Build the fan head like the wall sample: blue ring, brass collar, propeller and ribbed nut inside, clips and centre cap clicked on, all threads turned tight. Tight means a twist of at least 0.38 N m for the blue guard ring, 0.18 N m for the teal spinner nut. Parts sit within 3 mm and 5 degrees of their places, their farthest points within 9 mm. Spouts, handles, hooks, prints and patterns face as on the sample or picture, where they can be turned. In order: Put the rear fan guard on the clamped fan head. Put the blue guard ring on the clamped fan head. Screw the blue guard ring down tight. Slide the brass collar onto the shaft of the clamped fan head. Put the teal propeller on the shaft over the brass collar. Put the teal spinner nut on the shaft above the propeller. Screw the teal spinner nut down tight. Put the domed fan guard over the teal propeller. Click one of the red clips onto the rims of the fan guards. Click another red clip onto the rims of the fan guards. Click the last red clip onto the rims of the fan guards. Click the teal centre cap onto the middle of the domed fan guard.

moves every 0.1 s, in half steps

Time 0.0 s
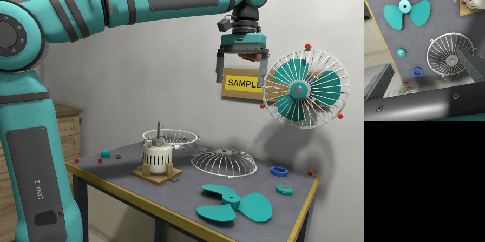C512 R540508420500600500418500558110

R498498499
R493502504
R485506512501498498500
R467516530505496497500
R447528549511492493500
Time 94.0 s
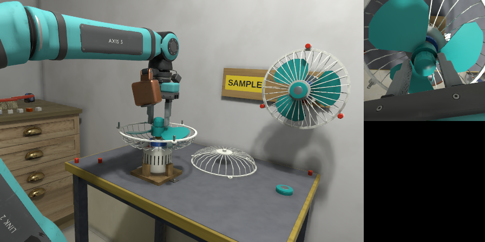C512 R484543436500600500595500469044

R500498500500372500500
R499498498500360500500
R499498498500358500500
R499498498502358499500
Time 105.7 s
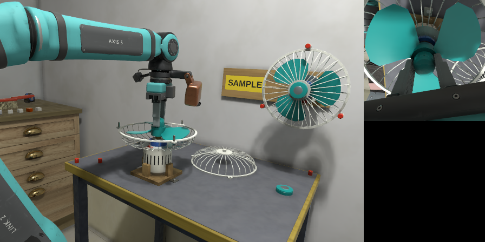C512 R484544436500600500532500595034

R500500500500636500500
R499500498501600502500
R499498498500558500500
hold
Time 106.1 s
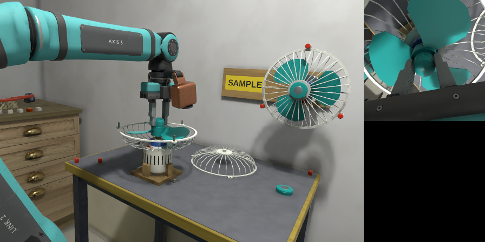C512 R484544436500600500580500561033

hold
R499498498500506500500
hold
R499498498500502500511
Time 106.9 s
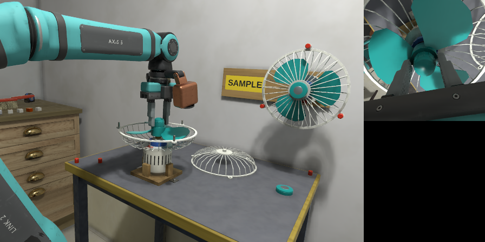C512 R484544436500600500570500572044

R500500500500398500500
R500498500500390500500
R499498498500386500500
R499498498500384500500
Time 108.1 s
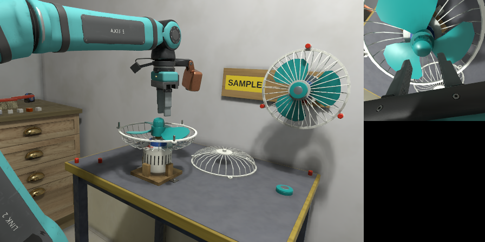C512 R489535438506600503454500589044

R585494531514466476500
R592508533516466475500
R594520533518466474500
R594528533519466476490
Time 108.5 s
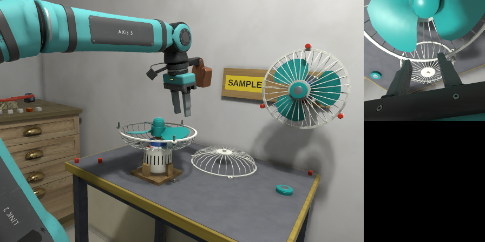C512 R504536444518597515438500578043

R594534533519464476500
R592538533521464478500
R592542533521464480500
R587546533521464480500
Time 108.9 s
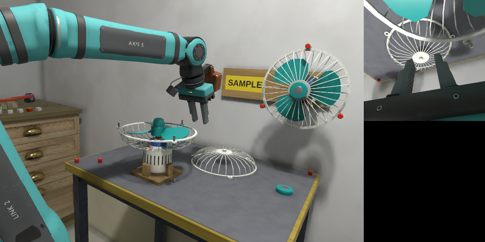C512 R520543450524592530422499563034

R585548533524464481500
R582554534524464483500
R578558535525464485500
R572564537525466485500
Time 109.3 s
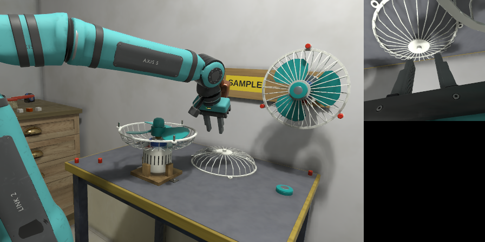C512 R533552457524585547411500545034

R565568541524468487500
R552562538520476490500
R535546532515482494500
R518530520509490495500
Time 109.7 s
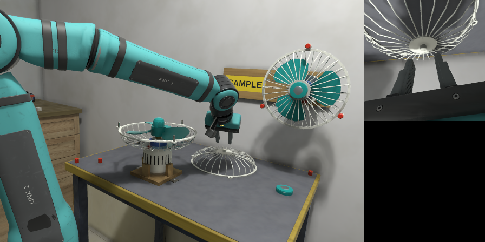C512 R542562463520578559405500532034

hold
hold
R498498501502500499500
hold
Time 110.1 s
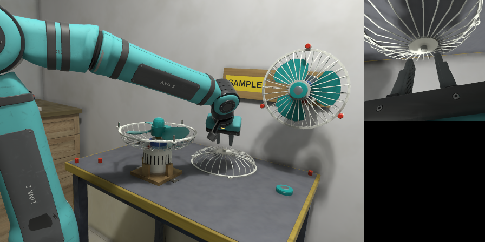C512 R542563464520577561405500531034

hold
hold
R502506506
R503516512
R506528523
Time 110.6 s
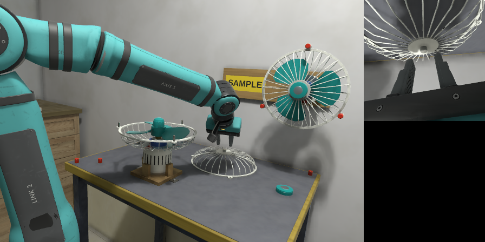C512 R543565465520577561405500531034

R508536529
R508534529
R506528523
R504516514
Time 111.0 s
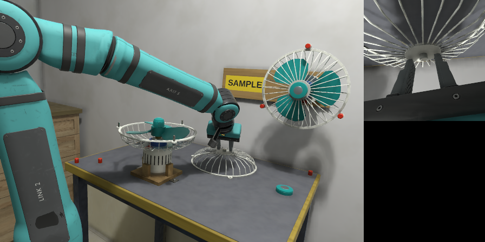C512 R544570470520577561405500531034

hold
hold
R498498501501500502466
hold
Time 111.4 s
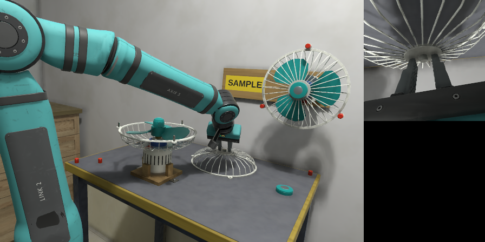C512 R544571471520577561405500531015

hold
hold
R499494498
R499484498
R499468498
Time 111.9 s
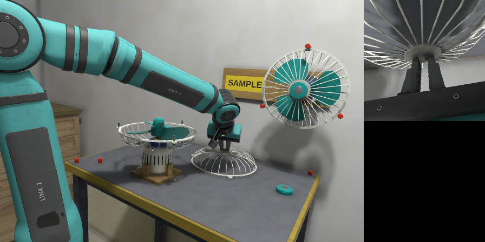C512 R544570471519577561405499531013

R499436498502498499500
R501408498504494499500
R503380495504492499500
R502364493506492498500
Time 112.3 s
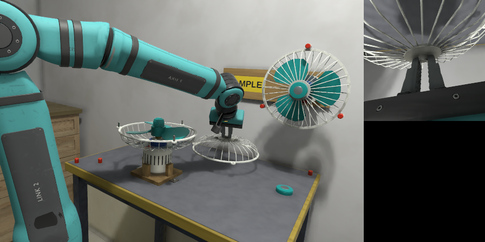C512 R545556470518576563404499528013

R497358490506490498500
R488358487506490498500
R467366478504488501500
R445376465502488501500
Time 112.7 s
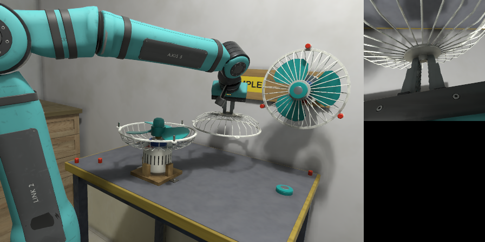C512 R542533468514574566403498522013

R417396454501486502500
R397418447500484500500
R383442442498482501500
R376456438498480499500
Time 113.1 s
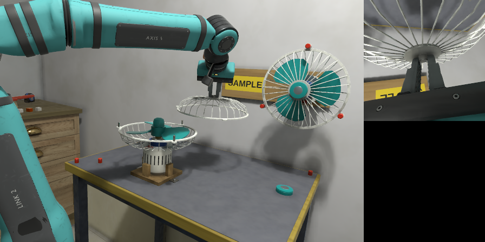C512 R526519459508574566401498513013

R371466437498480499500
R369472438498480499500
R369478438498480499500
R369484436498480501500
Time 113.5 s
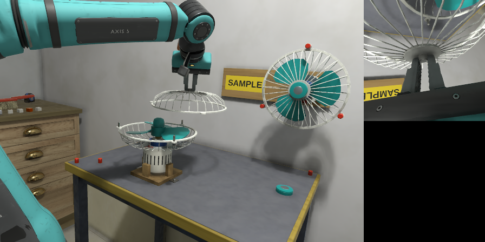C512 R507515450502575566400500503013

R371500435496480501500
R378516439496480501500
R407546454496484499500
R440570470498488501500
